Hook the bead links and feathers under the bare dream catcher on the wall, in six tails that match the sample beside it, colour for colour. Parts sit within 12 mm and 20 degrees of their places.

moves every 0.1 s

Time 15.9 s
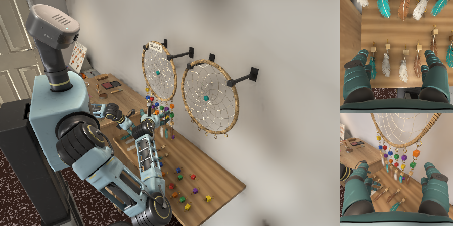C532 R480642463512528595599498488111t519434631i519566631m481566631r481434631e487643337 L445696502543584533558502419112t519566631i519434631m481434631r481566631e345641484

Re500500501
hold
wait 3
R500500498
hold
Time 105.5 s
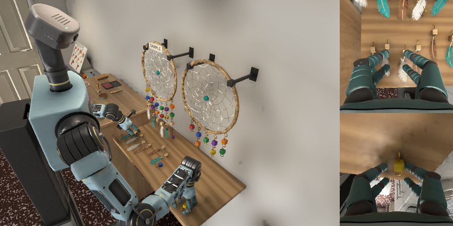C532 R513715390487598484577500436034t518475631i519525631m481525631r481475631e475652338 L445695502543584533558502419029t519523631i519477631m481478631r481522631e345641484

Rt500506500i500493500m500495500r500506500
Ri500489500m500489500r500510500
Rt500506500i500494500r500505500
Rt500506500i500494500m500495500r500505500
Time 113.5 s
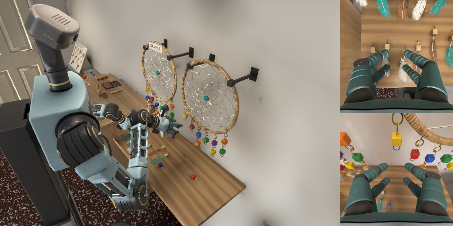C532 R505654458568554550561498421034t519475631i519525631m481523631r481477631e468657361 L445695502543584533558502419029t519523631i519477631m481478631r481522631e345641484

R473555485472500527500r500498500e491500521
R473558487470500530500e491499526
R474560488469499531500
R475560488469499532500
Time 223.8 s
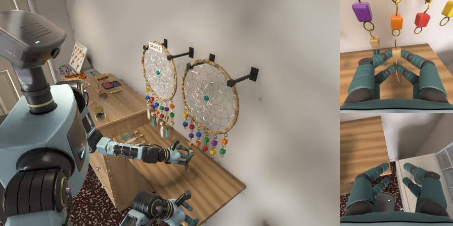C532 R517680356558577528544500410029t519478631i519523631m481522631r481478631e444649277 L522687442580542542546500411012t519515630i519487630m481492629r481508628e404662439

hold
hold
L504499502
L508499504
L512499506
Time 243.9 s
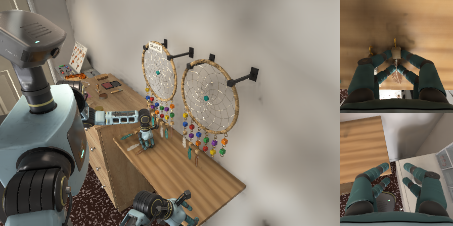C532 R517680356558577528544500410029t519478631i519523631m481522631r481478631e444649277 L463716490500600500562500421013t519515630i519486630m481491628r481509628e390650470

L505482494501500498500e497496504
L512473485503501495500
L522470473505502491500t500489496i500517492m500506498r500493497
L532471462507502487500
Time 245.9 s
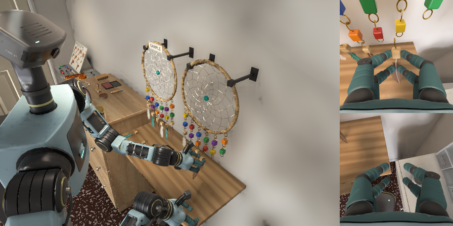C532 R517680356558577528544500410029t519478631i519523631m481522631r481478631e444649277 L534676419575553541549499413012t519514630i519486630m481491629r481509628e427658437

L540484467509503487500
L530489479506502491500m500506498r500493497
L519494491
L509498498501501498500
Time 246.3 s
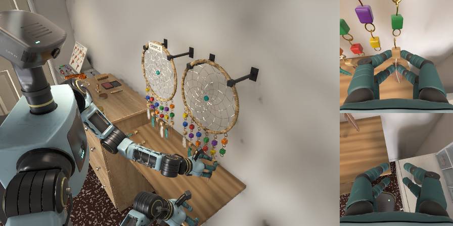C532 R517680356558577528544500410029t519478631i519523631m481522631r481478631e444649277 L545672411580542543547500412012t519514630i519486630m481491629r481509628e436654429

hold
L500500502
hold
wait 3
L498500502
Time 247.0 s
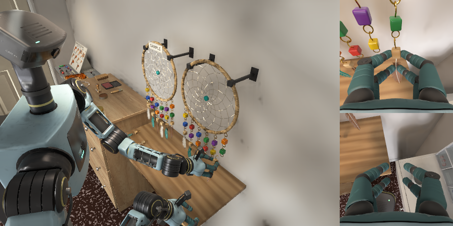C532 R517680356558577528544500410029t519478631i519523631m481522631r481478631e444649277 L546672412580542542547500412012t519514630i519486630m481491629r481509628e437653429

hold
L498500502
hold
hold
Lm500505499
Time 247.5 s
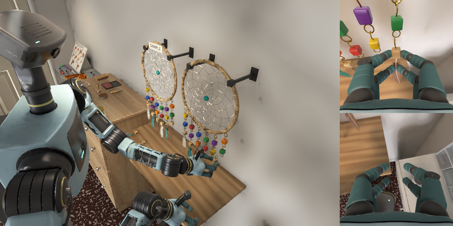C532 R517680356558577528544500410029t519478631i519523631m481522631r481478631e444649277 L545672412580542542547500412012t519514630i519486630m481491629r481509628e436653430

hold
L500500501
L504500501
L508500503
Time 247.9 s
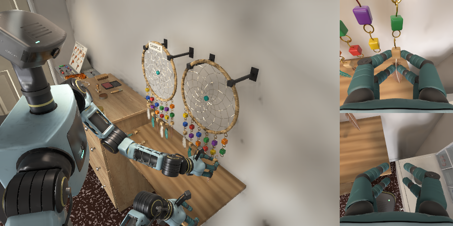C532 R517680356558577528544500410029t519478631i519523631m481522631r481478631e444649277 L546673412580542542547500412012t519514630i519486630m481491629r481509628e437653429

L510500505
L511499506t500489496i500519491m500503499r500494498
L510499506
L508500505
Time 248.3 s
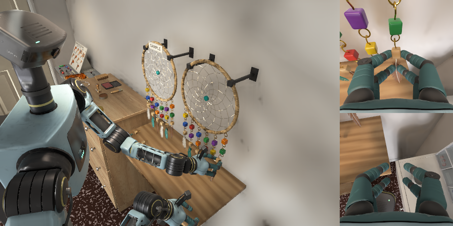C532 R517680356558577528544500410029t519478631i519523631m481522631r481478631e444649277 L550673414580542543547500412012t519514630i519486630m481491629r481509629e439652429

L505502504i500518491r500495497
L502504503t500490496r500496498
L500506501
L499507501
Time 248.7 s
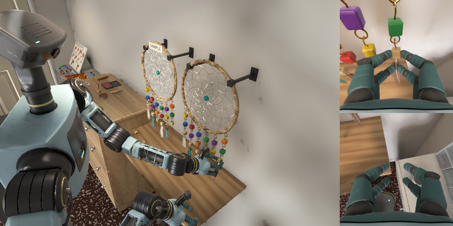C532 R517680356558577528544500410029t519478631i519523631m481522631r481478631e444649277 L551674414580542542547500412013t519515630i519486630m481491629r481509629e440651429

L498507500
L498505501
hold
L498503501
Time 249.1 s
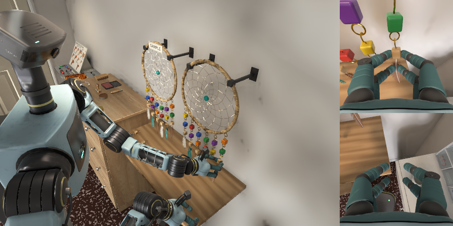C532 R517680356558577528544500410029t519478631i519523631m481522631r481478631e444649277 L551675414581541542547500411013t519515630i519486630m481491629r481509629e440651429

hold
Lt500489495i500519490r500495497
hold
Lt500491496i500515493m500502499r500496498
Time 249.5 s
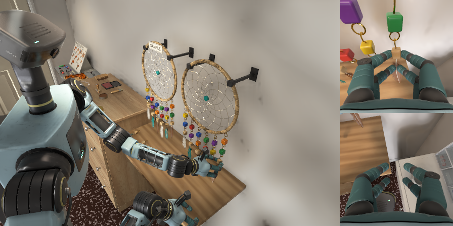C532 R517680356558577528544500410029t519478631i519523631m481522631r481478631e444649277 L551675414581541542546500411012t519515630i519486630m481491629r481509628e440651429

L499501501t500497499i500505498m500501500r500498500
L498499501500500500500t500501500i500499500m500499500r500501500
Lt500503500i500497500m500496500r500503500
Lt500505500i500495500m500494500r500506500
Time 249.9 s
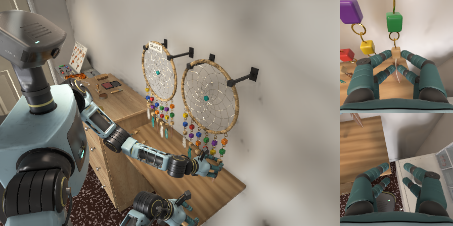C532 R517680356558577528544500410029t519478631i519523631m481522631r481478631e444649277 L551675414581541542546500411017t519517630i519483630m481490628r481510628e440651429

L497499501t500507501i500493501m500487502r500512502
L494498499t500505501i500495501m500489502
L487499497r500508502e495503504
L479500496499500501500m500496501
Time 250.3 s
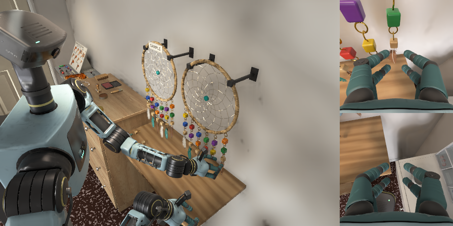C532 R517680356558577528544500410029t519478631i519523631m481522631r481478631e444649277 L549675413581541542546500411028t519522631i519478631m481479630r481521630e439652429

L469503502498500503500
L461505511496499506500
L454508526494498510500
L449511539491498513500e461515530
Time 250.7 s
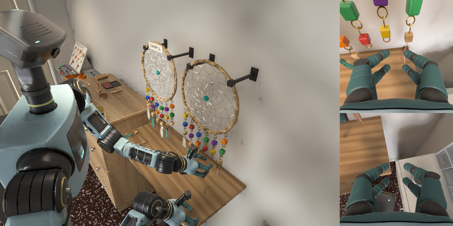C532 R517680356558577529544500410029t519478631i519523631m481522631r481478631e444649277 L536677417577549541547499412028t519523631i519478631m481478631r481522631e430656433

L446514549490497515500e458512536
L445514553490497516500e458508538
L445515555490497517500e458504537
L445514555490497517500e458500536
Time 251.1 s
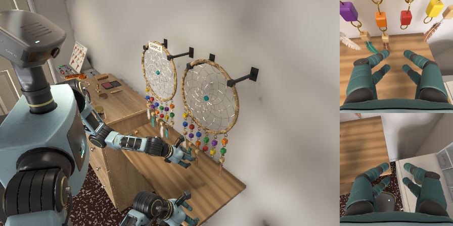C532 R517680356558577529544500410029t519478631i519523631m481522631r481478631e444649277 L518682433566566535550497413028t519523631i519478631m481478631r481522631e416660445

L445514555490497518500e459496535
L445514555490497518500e460492535
L445514555490497518500e461489534
L445515555489497518500e461486533
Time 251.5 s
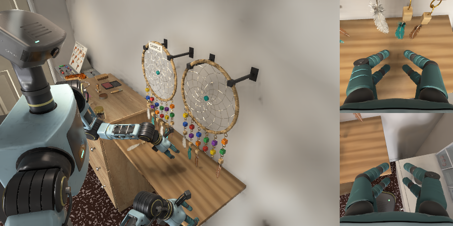C532 R517680356558577529544500410029t519478631i519523631m481522631r481478631e444649277 L500688450551582528553496415028t519523631i519478631m481478631r481522631e402658457

L446514555489497517500
L446514556490497517500
L447514556490497517500
L447514556490497518500
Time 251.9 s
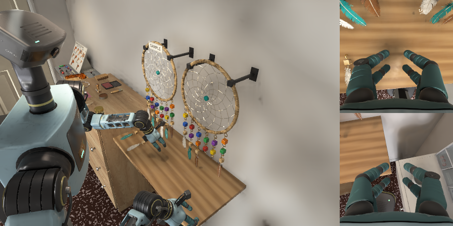C532 R517680356558577529544500410029t519478631i519523631m481522631r481478631e444649277 L484692466536591519555496417028t519523631i519478631m481478631r481522631e389652466

L447514556490497518500e474478523
L447515556490497518500e478478521
L447515555491497518500e482479519
L449515553491497517500e487481516
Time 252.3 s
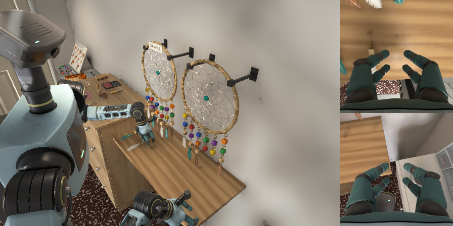C532 R517680356558577528544500410029t519478631i519523631m481522631r481478631e444649277 L464698485514599508559498419028t519523631i519478631m481478631r481522631e381645472

L456514546492497515500
L464514538494498512500
L476511525496498508500
L486508514498499505500
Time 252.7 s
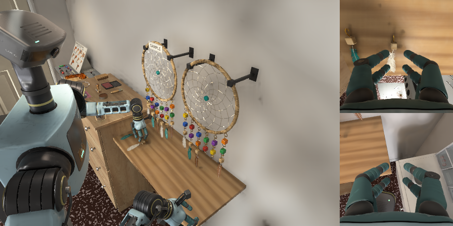C532 R517680356558577528544500410029t519478631i519523631m481522631r481478631e444649277 L453703497502600500561499421028t519523631i519478631m481478631r481522631e379641476

hold
L497501501
hold
hold
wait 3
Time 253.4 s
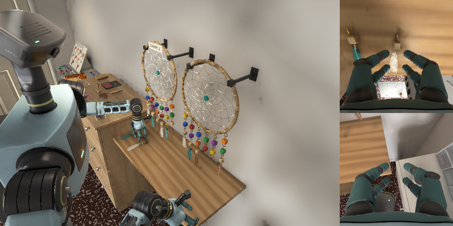C532 R517680356558577528544500410029t519478631i519523631m481522631r481478631e444649277 L452703498500600500561500421028t519523631i519478631m481478631r481522631e379641476

L500499498
L500499497
hold
hold
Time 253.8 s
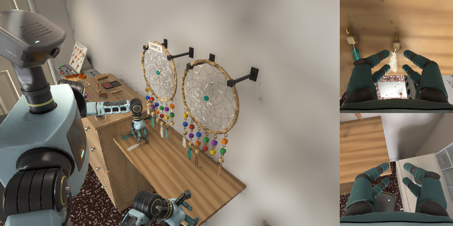C532 R517680356558577528544500410029t519478631i519523631m481522631r481478631e444649277 L452703497500600500561500421028t519523631i519478631m481478631r481522631e379641476

hold
L500507500
L500515500
L500522500
L499524499
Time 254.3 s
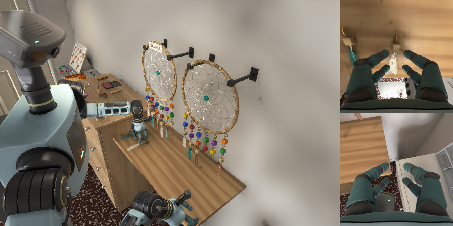C532 R517680356558577528544500410029t519478631i519523631m481522631r481478631e444649277 L452707497500600500561500421028t519523631i519478631m481478631r481522631e380642475

L499522499
L499519499
L499515499501500500500
L499512499
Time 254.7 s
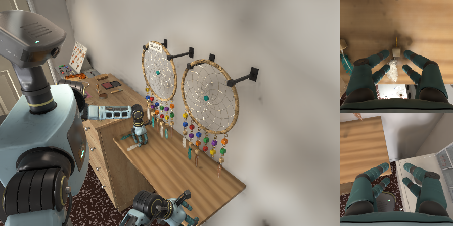C532 R517680356558577528544500410029t519478631i519523631m481522631r481478631e444649277 L452714497500600500561500421028t519523631i519478631m481478631r481522631e381644474

hold
hold
hold
Lt500496500i500505500m500504500r500496500
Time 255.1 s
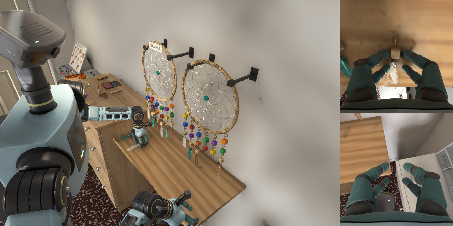C532 R517680356558577528544500410029t519478631i519523631m481522631r481478631e444649277 L452716497500600500561500421028t519523631i519478631m481478631r481522631e382644473

hold
Lt500496500i500505500m500504500r500496500
Lt500496500i500505500m500504500r500496500
Lt500496500m500504500r500496500
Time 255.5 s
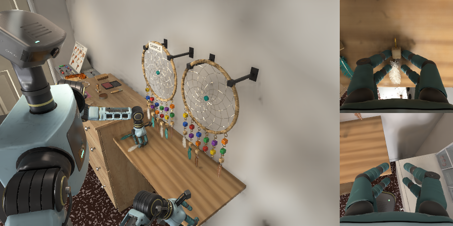C532 R517680356558577528544500410029t519478631i519523631m481522631r481478631e444649277 L452716497500600500561500421018t519518631i519483631m481482631r481518631e381644473

Lt500498500i500505499m500504499r500496499
Lt500488495i500520491m500519492r500481492
Lt500479489i500533480m500531482r500469482
Lt500478489
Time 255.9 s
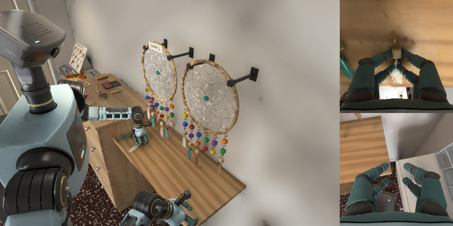C532 R517680356558577528544500410029t519478631i519523631m481522631r481478631e444649277 L452716497500600500561500421012t519515630i519487630m481491628r481507628e381644473

Lt500482491i500529483m500518490r500482490
Lt500484492i500526485m500516491r500484491
Lt500484493i500525486m500515492r500486492
Lt500485494i500525487m500514493r500486493
Lt500484493i500525486
Lr500487493
Lm500513494
hold
L501494497500500499500
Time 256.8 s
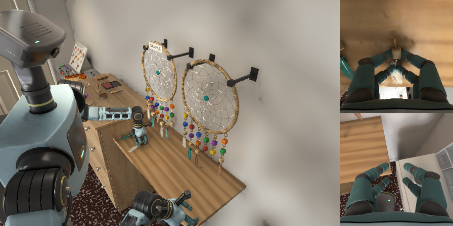C532 R517680356558577528544500410029t519478631i519523631m481522631r481478631e444649277 L452716497500600500561500421012t519515630i519487630m481492628r481507627e381644473

L505483494501500498500
L513475486503501494500t500485493r500488494
L523473475506502490500
L533477464508502486500e497506492
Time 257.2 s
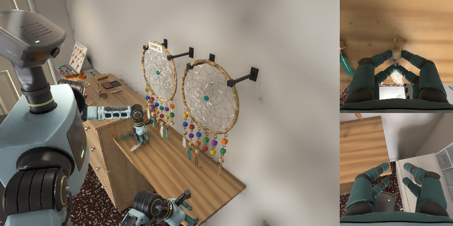C532 R517680356558577528544500410029t519478631i519523631m481522631r481478631e444649277 L456710494505600503560499420012t519515630i519487630m481492628r481507627e380644473

L542480455510503483500e501510487
L547482450511503481500e505514484
L550483448512504479500
L551483448512503479500
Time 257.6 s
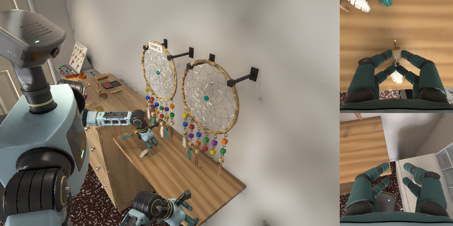C532 R517680356558577528544500410029t519478631i519523631m481522631r481478631e444649277 L474703478527595517557498418012t519515630i519487630m481492628r481507627e381648468

L551484448512503479500t500484493i500526485r500487493
L551484448512503479500
L551484448512504478500e522520471
L551484448512504479500e525518470
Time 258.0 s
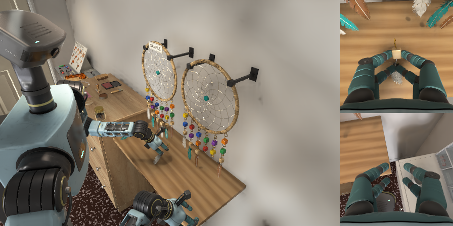C532 R517680356558577528544500410029t519478631i519523631m481522631r481478631e444649277 L489699464546585527554497416012t519515630i519487630m481492628r481507627e388656459

L552484449512504479500e528516468
L552485449512504479500e531514465
L553485449513503479500e532512464
L552485450513503479500m500512495r500487494e535509465
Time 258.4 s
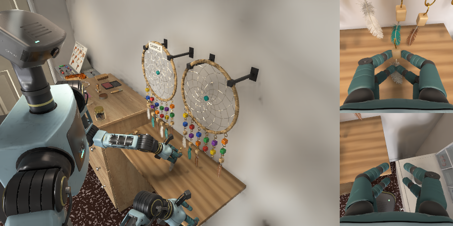C532 R517680356558577528544500410029t519478631i519523631m481522631r481478631e444649277 L507693448565567536551498414012t519515630i519487630m481492628r481507627e398661448

L552485451513503480500e537506466
L548486458511503482500
L542489467509503485500
L531492480506503490500
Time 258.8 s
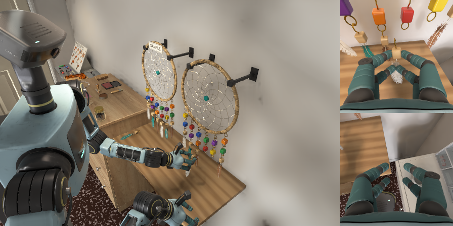C532 R517680356558577528544500410029t519478631i519523631m481522631r481478631e444649277 L526687433578545542548500412012t519515630i519487630m481492628r481507628e410662438

L520496490504502494500t500485493i500525486m500511495r500489494
L510499498
Lt500485494m500510496
hold
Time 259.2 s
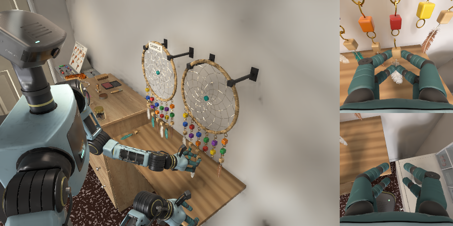C532 R517680356558577528544500410029t519478631i519523631m481522631r481478631e444649277 L530687431580542543547500412012t519515630i519487630m481492628r481507628e414662436

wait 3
L498500501i500524486m500509496r500490495
L498500502
Li500524487m500509497
Lm500508497
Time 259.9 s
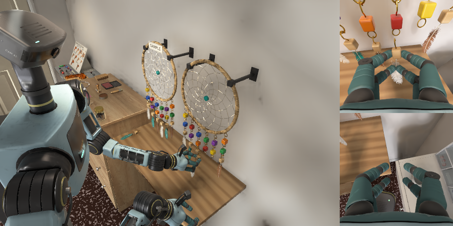C532 R517680356558577528544500410029t519478631i519523631m481522631r481478631e444649277 L530687432580542542547500412012t519515630i519487630m481492628r481507628e414662436

hold
hold
L505500502
L511500504t500486494r500491496
L515499506
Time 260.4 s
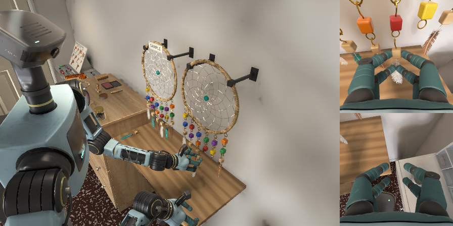C532 R517680356558577528544500410029t519478631i519523631m481522631r481478631e444649277 L532687432580542542547500412012t519515630i519487630m481492628r481507628e415661436

L514500507
L512499506
L509500505
L506501504
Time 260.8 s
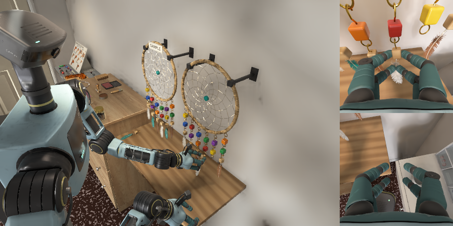C532 R517680356558577528544500410029t519478631i519523631m481522631r481478631e444649277 L536687434580542543547500412012t519515630i519487630m481492628r481507628e419660436

L503504503
L501506502
L499507501
L499507500m500507498
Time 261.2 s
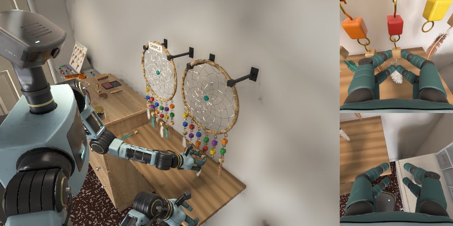C532 R517680356558577528544500410029t519478631i519523631m481522631r481478631e444649277 L537689435580542543547500412012t519515630i519487630m481492628r481507628e420660435

L498506500
hold
hold
hold
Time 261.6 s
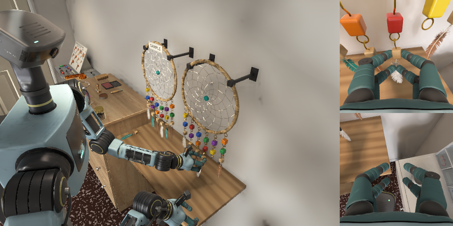C532 R517680356558577528544500410029t519478631i519523631m481522631r481478631e444649277 L537690435581541542547500411012t519515630i519487630m481492629r481507628e420660435

hold
L499501501t500490496i500518491m500504498r500494497
L498499500500500500500t500497499i500506498m500501500r500498499
Lt500501500i500499500m500499500r500501500
Lt500503500i500497500m500497500r500503500
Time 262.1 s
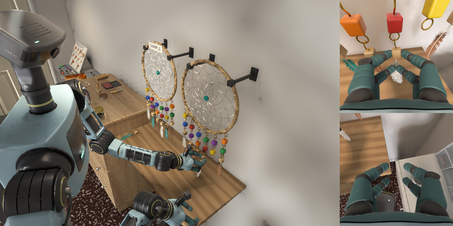C532 R517680356558577528544500410029t519478631i519523631m481522631r481478631e444649277 L537690435581541542547500411014t519516630i519485631m481491629r481507628e420660435

L497499500t500505500i500495499m500494500r500506500e500500504
L494499499t500507501i500493500m500488502r500513502
L487499496t500505501
L479500495499500501500t500502501r500509502
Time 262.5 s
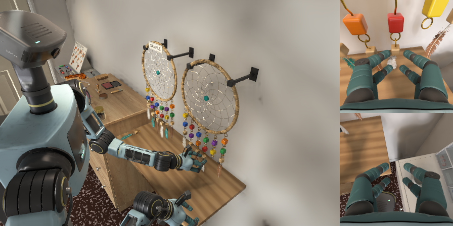C532 R517680356558577528544500410029t519478631i519523631m481522631r481478631e444649277 L536690434581541542546500411027t519523631i519479631m481482630r481517629e419661436

L469501502498499503500m500496501
L460502513496499506500r500503501
L453503529493498510500m500498500e461502524
L448505542492498513500e459498534
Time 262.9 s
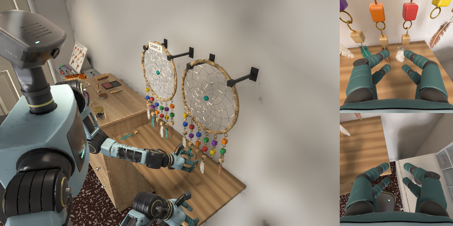C532 R517680356558577529544500410029t519478631i519523631m481522631r481478631e444649277 L524691436578547541547499412029t519523631i519478631m481478631r481522631e409662439

L446505552490498515500m500499500e459493540
L445506556490498517500e460488542
L445505557490498517500e461484543
L445505557490498517500e463479543
